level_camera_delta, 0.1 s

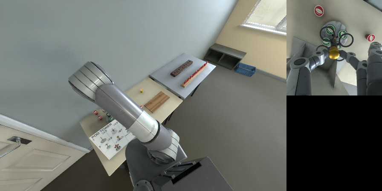R -324 755 475, 0 100 -1, 43 0 90, 26, tips 0 -27 176, 30 103 174, 0 22 178, -30 95 176. Base. Camera 1818, 0 78 62, 100 0 0

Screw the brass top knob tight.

R501500500501553500485t500508498i500506496m500490497r500500500 B500500500
